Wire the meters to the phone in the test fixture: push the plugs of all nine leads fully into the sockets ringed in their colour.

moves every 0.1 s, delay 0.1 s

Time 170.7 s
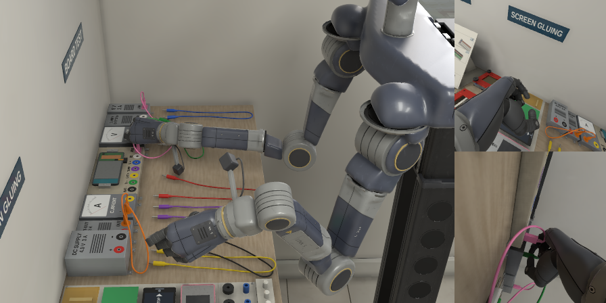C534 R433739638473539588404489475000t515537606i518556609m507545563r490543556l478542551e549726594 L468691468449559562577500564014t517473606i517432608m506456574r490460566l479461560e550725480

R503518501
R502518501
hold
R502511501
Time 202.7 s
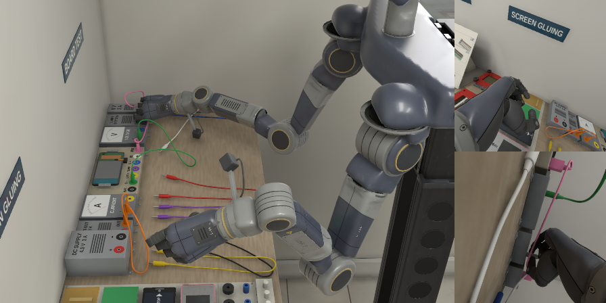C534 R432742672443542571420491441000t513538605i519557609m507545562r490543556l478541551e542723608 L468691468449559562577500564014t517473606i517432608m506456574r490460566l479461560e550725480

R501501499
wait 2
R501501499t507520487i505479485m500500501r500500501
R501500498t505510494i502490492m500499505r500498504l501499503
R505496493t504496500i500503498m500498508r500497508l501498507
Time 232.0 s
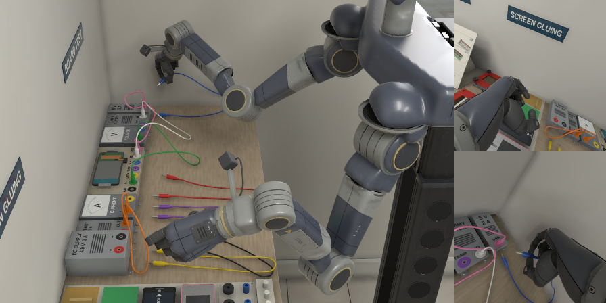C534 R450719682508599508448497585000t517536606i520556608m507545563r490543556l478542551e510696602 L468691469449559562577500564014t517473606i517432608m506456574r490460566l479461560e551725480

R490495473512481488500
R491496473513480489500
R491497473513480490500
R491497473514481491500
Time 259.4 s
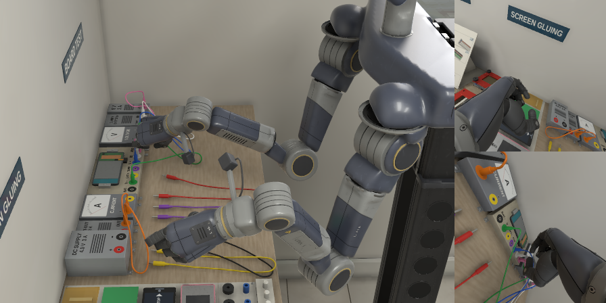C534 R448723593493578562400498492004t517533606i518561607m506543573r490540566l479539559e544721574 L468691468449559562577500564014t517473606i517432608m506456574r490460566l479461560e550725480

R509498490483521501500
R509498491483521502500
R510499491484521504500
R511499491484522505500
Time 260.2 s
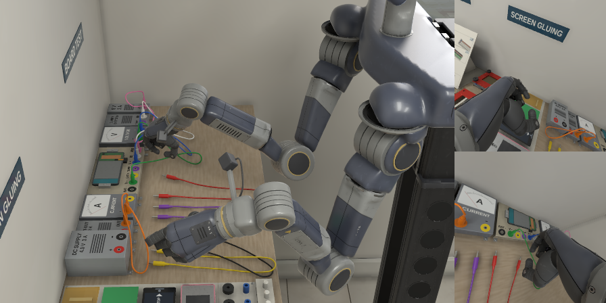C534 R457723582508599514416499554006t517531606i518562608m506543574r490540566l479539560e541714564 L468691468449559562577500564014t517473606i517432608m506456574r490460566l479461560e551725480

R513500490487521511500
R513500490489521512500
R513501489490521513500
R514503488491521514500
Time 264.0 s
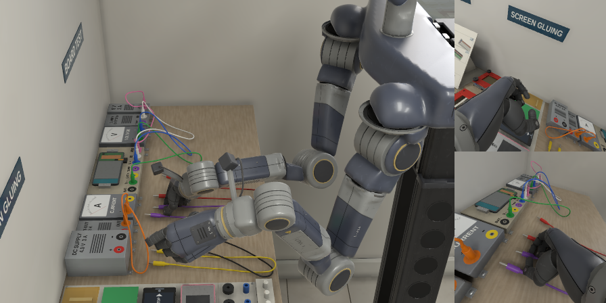C534 R458752562457590498499502600001t518534607i519557608m506543574r490540566l479539560e554718560 L468691468449559562577500564014t517473606i517432608m506456574r490460566l479461560e550725480

Rt501512494m500500497
R501499501t501507497i501493497m500500497r500500497l501501497
R501496501t501506498i501494498m500500497r500500497
R501492501i501494497m500500497r500500497l500500498
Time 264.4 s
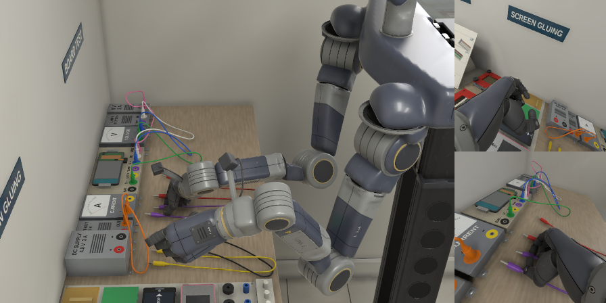C534 R458752561458591498499502600000t517536606i519556607m506544570r490540563l479539556e555718560 L468691468449559562577500564014t517473606i517432608m506456574r490460566l479461560e550725480

R501489501m500500497r500500497l500500498
R501489501m500500497l500500498
R500491501m500500497r500501497l500501498
R500493501
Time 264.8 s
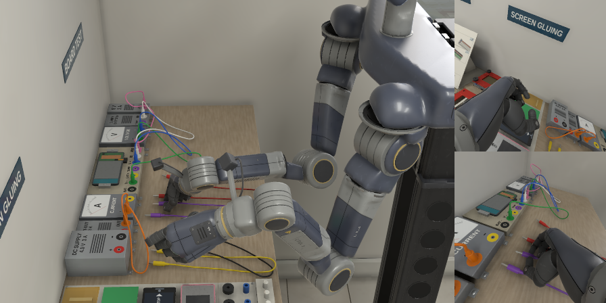C534 R458748561458591498498502600000t517535606i519556608m507544566r491540559l479540553e554717559 L468691468449559562577500564014t517473606i517432608m506456574r490460566l479461560e550725480

R501496501m500501498r499501498l500501499
hold
hold
Rm500501499r500502499l500501499
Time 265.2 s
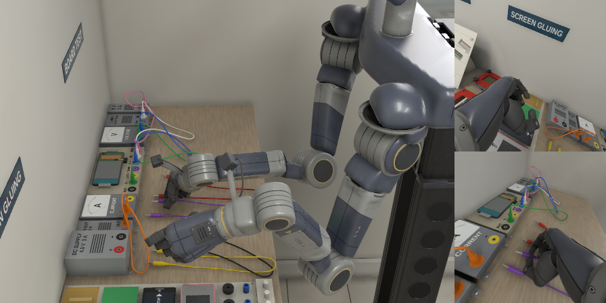C534 R458747561457590498499502600000t517535606i519556608m507545563r490541557l478541552e554717559 L468691468449559562577500564014t517473606i517432608m506456574r490460566l479461560e550725480

R501498501500499499500
R500490502500495496500
R498480503501491492500
R497469504503486487500
R497462504504481483500
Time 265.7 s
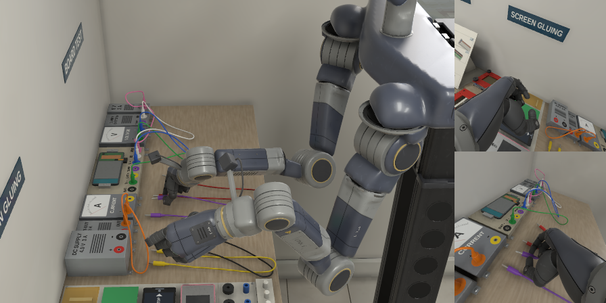C534 R458743562464593496491501600000t517535606i519556608m507545563r490543556l478542551e552716558 L468691468449559562577500564014t517473606i517432608m506456574r490460566l479461560e550725480

R496461505506480483500
R494465508508480483500e477481490
R492472511509479484500e478482494
R490480515510479484500t501507496i502493496
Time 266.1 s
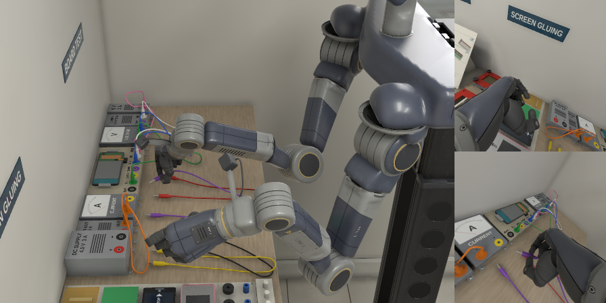C534 R456726564493600498460498592000t517535606i519556608m507545563r490543556l478542551e541707553 L468691468449559562577500564014t517473606i517432608m506456574r490460566l479461560e550725480

R489487519511479485500t501507497i501494497
R488492521511479486500t501507496i501493496
R487495521513480487500
R487496522514480489500
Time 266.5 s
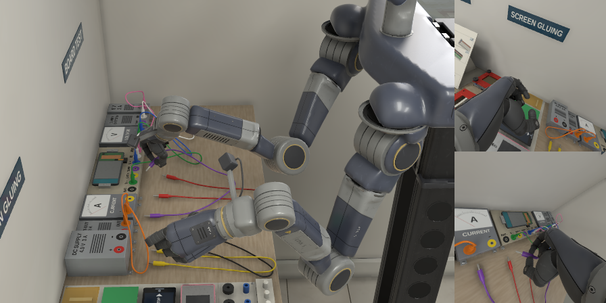C534 R452721572511598513436497577000t517536606i519556608m507545563r490543556l478542551e535704555 L468691468449559562577500564014t517473606i517432608m506456574r490460566l479461560e551725480

R487496522515479490500t501509496i502492496
R488497522516479491500t501510495i502491495
R489497522517480493500t501511494i502489494
R489497522517480494500t502513493i502488493
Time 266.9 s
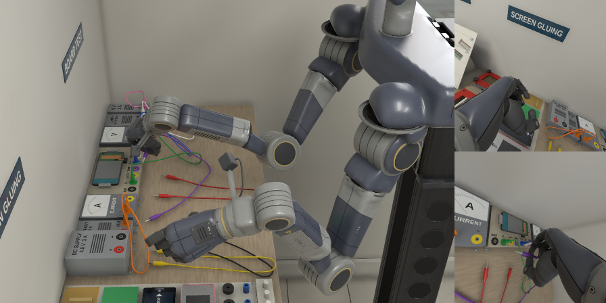C534 R446719583519588543413494549000t517536606i520556608m507545563r490543556l478542551e531706562 L468691468449559562577500564014t517473606i517432608m506456574r490460566l479461560e551725480

R489497523517479495500t502514492i502487492
R490498522518479497500
R491501521518480499500e514519515
R491507520518480500500
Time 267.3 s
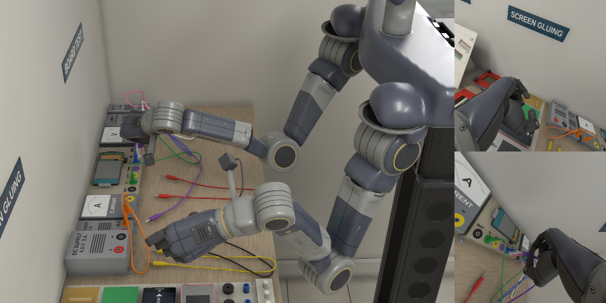C534 R441717593509574566403492522000t517536606i519556608m507545563r490543556l478542551e532710567 L468691468449559562577500564014t517473606i517432608m506456574r490460566l479461560e551725480

R490517517518480501500
R491526513518480502500
R494528509514483503500
R496524506510487503500
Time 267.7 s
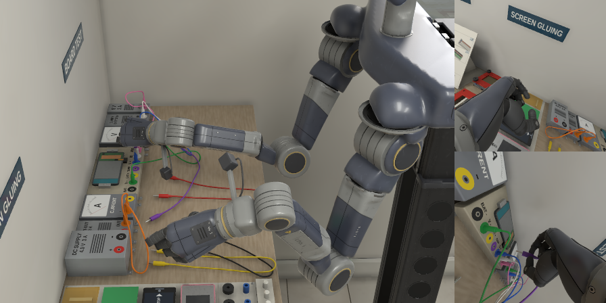C534 R436723600486553583401490490000t517536606i519556608m507545563r490543556l478542551e541720576 L468691468449559562577500564014t517473606i517432608m506456574r490460566l479461560e550725480

R498515503506492502500t502510495i502490494
R499508501503497501500t501506498i501494497
R500503500501499501500
Rt501506497
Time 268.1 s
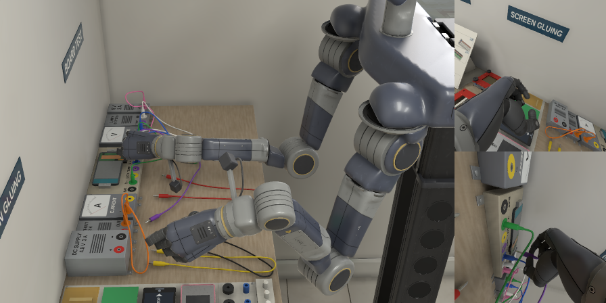C534 R434731602474543586404489476000t518536606i519556608m507545563r490543556l478542551e547724581 L468691469449559562577500564014t517473606i517432608m506456574r490460566l479461560e550725480

hold
hold
R501506500503500500500
R501513499505500499500
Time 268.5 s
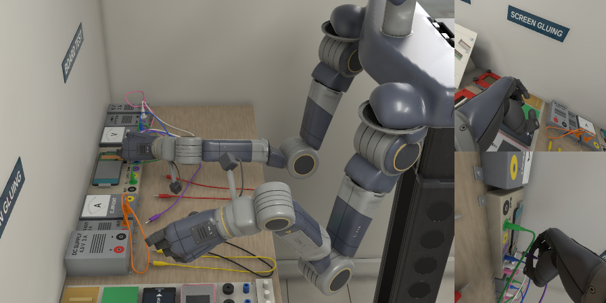C534 R433731602473543586404489475000t518535606i519556608m507545563r490543556l478542551e547724581 L468691469449559562577500564014t517473606i517432608m506456574r490460566l479461560e550725480

R502513499505501499500
R501509500503501500500
R501506500
R501504500
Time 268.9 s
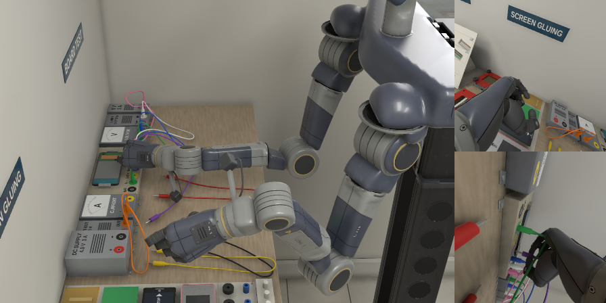C534 R434736601474538589403491476000t518535606i519556608m507545563r490543556l478542551e547724582 L468691468449559562577500564014t517473606i517432608m506456574r490460566l479461560e550725480

R503503500
R503503499t501507496i502493496
R501503500t501509495i502492495
R498503502t501510495i502491494
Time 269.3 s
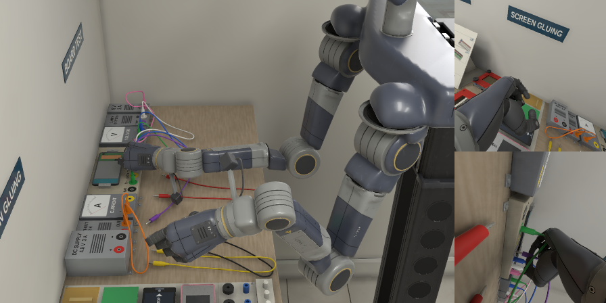C534 R434737601474538589403491475000t518535606i519556608m507545563r490543556l478542551e548724582 L468691469449559562577500564014t517473606i517432608m506456574r490460566l479461560e550725480

R500503502501500499500t501511494i501489493
R502503501t501513493i501488492
R503504500t502514492i501487491
R502505500
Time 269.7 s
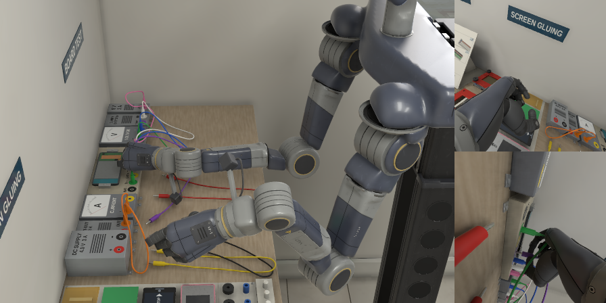C534 R434737601474539588404491475000t517536606i521556608m507545563r490543556l478542551e547724582 L468691469449559562577500564014t517473606i517432608m506456574r490460566l479461560e550725480

hold
hold
hold
hold
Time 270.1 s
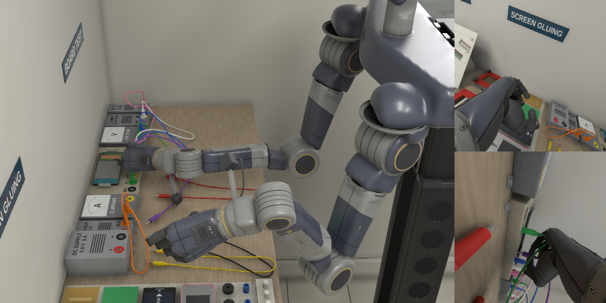C534 R434737601474539588404491475000t517536606i519556608m507545563r490543556l478542551e548724582 L468691469449559562577500564014t517473606i517432608m506456574r490460566l479461560e550725480

hold
R502503501
R502504501
hold
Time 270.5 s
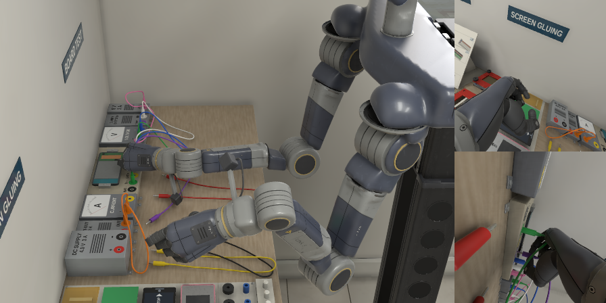C534 R434738601474539588404491475000t517536606i519556608m507545563r490543556l478542551e548724582 L468691469449559562577500564014t517473606i517432608m506456574r490460566l479461560e550725480

hold
R502504501
hold
hold
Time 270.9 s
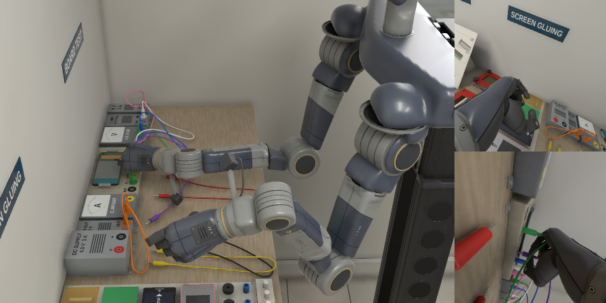C534 R434738601474539588404491475000t517536606i519556608m507545563r490543556l478542551e548724582 L468691469449559562577500564014t517473606i517432608m506456574r490460566l479461560e550725480

R501503501
R501499501
R501494501
R500495502500500499500
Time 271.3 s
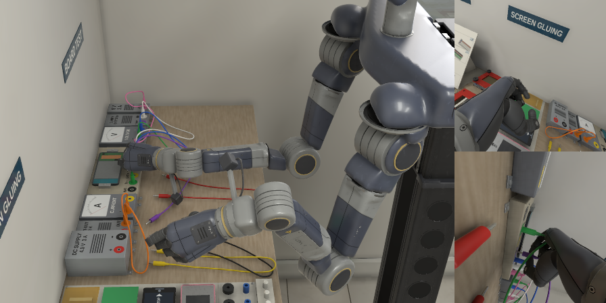C534 R434737601474539588403492475000t517536606i519556608m507545563r490543556l478542551e548724582 L468691469449559562577500564014t517473606i517432608m506456574r490460566l479461560e550725480

R499497503498500499500t502512494i502488493
R499500503t502507497i502492496
R501502502t502506498i500493496
R503502500t502506497
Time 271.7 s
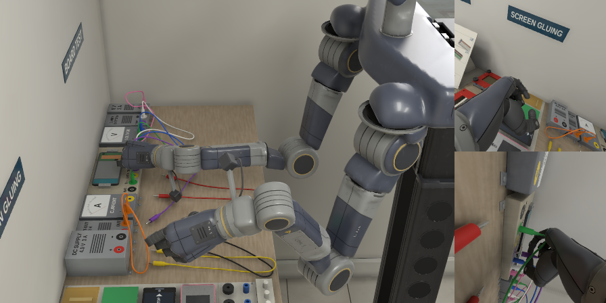C534 R433737602474541588403492475000t517536606i521556608m507545563r490543556l478542551e547724581 L468691469449559562577500564014t517473606i517432608m506456574r490460566l479461560e550725480

R503502499
R500502500i501494496
R498502502t501507496i501493496
R500502502t501509496i501492495
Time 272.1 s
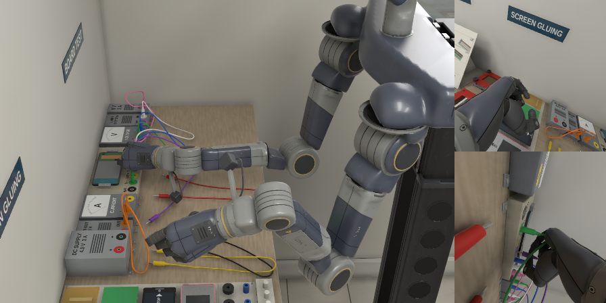C534 R433737601474541588403492475000t518535606i519556608m507545563r490543556l478542551e547724582 L468691468449559562577500564014t517473606i517432608m506456574r490460566l479461560e550725480

R502503501t502510495i502491494
R502503500t502512495i502490494
R501503500t502513494i502488493
Rt502514493i502487492
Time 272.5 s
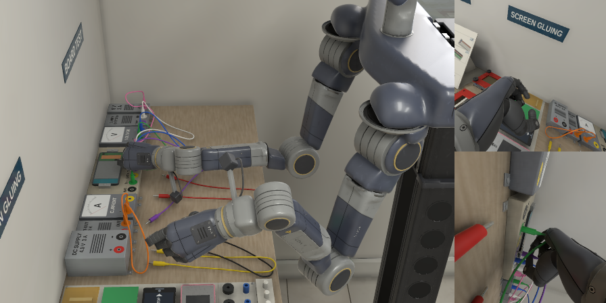C534 R434738601474541587403492475000t518536606i519556608m507545563r490543556l478542551e547724582 L468691469449559562577500564014t517473606i517432608m506456574r490460566l479461560e550725480

hold
Ri502486491
hold
hold
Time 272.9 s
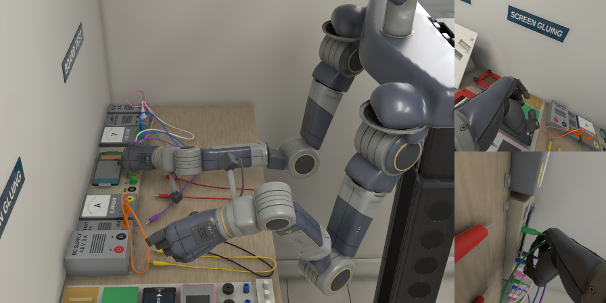C534 R434738601474542587403492475000t518536606i518556608m507545563r490543556l478542551e547724582 L468691469449559562577500564014t517473606i517432608m506456574r490460566l479461560e550725480

hold
hold
R500502500
R500503500
hold
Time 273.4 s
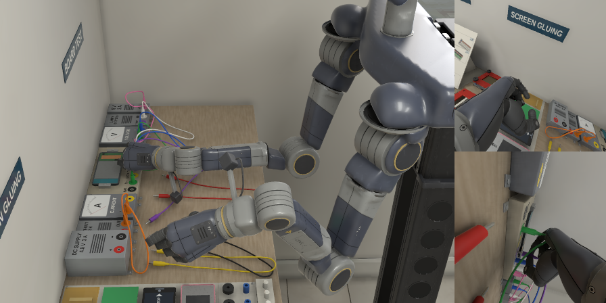C534 R434738601474542587403492475000t517536606i518556608m507545563r490543556l478542551e547724582 L468691469449559562577500564014t517473606i517432608m506456574r490460566l479461560e550725480

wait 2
R501502500500500500500t503516491i504484489
R502501499499500501500t504522485i505479483
R502501499499500501500t504523485
R502502499499500501500i505478482
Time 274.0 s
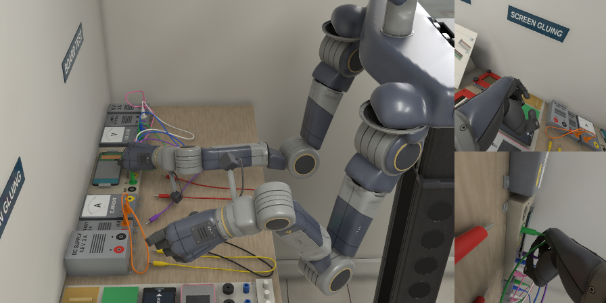C534 R434738601474543586404491475000t517536606i519556608m507545563r490543556l478542551e548724582 L468691469449559562577500564014t517473606i517432608m506456574r490460566l479461560e550725480

R502504499
R502507499
R502510499
R502511500
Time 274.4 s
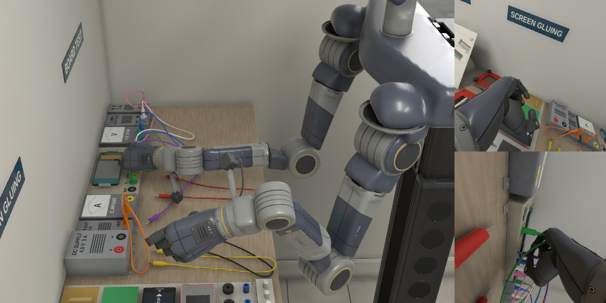C534 R434739601473544586404489476000t517537606i519556608m507545563r490543556l478542551e548725582 L468691469449559562577500564014t517473606i517432608m506456574r490460566l479461560e550725480

R502512500
R502514500
R502516501
R502518501t505523484i505477482
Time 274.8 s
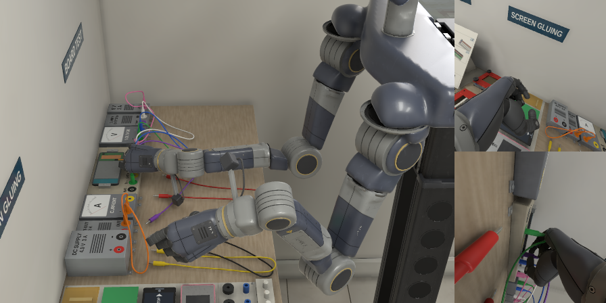C534 R434740600472544585404488475000t516537606i519557609m507545563r490543556l478542551e549725583 L468690468449559562577500564014t517473606i517432608m506456574r490460566l479461560e550725480

R502520502
R502519502
R503519502
R502517502
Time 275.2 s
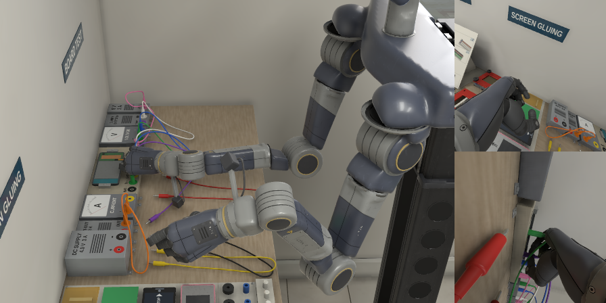C534 R434742600471544585404487475000t514538606i518557609m507545563r490543556l478542551e549725583 L468690468449559562577500564014t517473606i517432608m506456574r490460566l479461560e550725480

R501511502t507523484i506475481
R500504501
R500503501
R500503502
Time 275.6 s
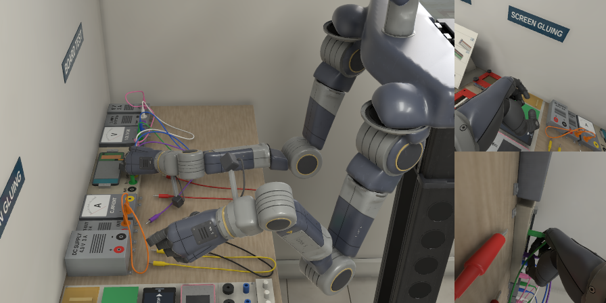C534 R434742600472545585404488475000t514538606i518557610m507545563r490543556l478542551e549725583 L468691468449559562577500564014t517473606i517432608m506456574r490460566l479461560e550725480

Rt507524483i506475480
hold
hold
R500503501t505521485i505479483m500499501r500500501l500499501
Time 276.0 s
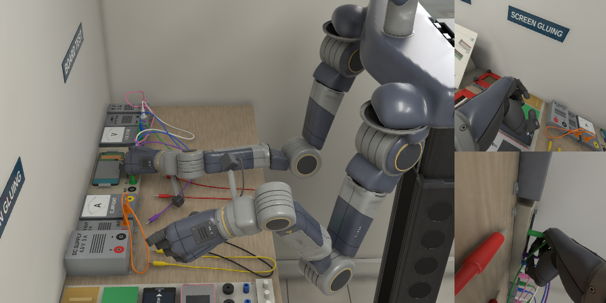C534 R434741600472544585404489474000t515537607i518556610m507545563r490543556l478542551e549725583 L468690468449559562577500564014t517473606i517432608m506456574r490460566l479461560e550725480

R500501501t503510493i502491491m500499505r500498504l501498503
R500500501t502496499i500504497m500500507r500498508l501498506
Rt502492500i499508498m500499510r500498508l501498507
R502498497t501491501i499509499
R504495491i499506501l500500502
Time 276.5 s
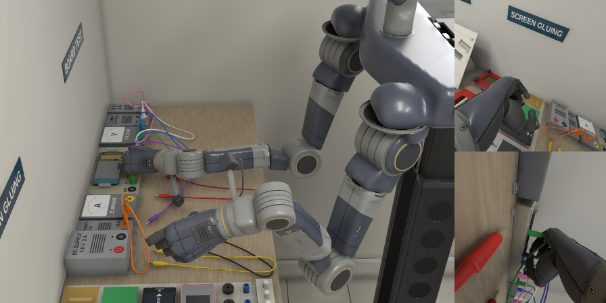C534 R434741600472544585404489474003t517534606i518560607m507544570r490541563l479539557e549725583 L468691468449559562577500564014t517473606i517432608m506456574r490460566l479461560e550725480

R504488488t500498500i500501500r500500501l500500501
R504480488e498497491
R504479492t500501500i500499500
R504485496
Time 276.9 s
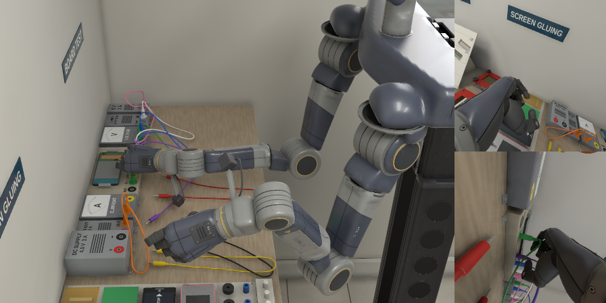C534 R435736596473544586404490475011t517528606i518565607m507543574r490540566l479539559e548724580 L467691469449559562577500564014t517473606i517432608m506456574r490460566l479461560e550725480

R502492499
hold
hold
hold
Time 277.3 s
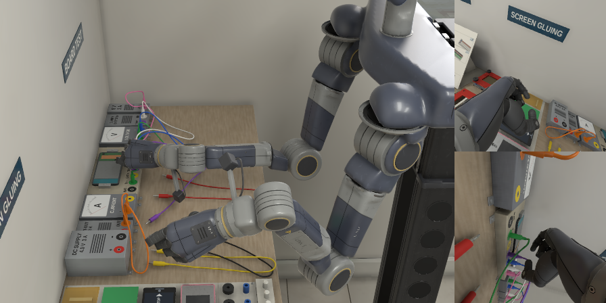C534 R436732594473543586404490475010t517529607i517565608m507543574r490540566l479539559e548724579 L468691468449559562577500564014t517473606i517432608m506456574r490460566l479461560e550725480

R502498500499500500500
R507490498495503499500t500502499i500498499
R513481495489506497500t501508497i502492497m500500498r500500498l500501498
R516478490483508496500t500502499i500497499m499500500r500499500l501500500
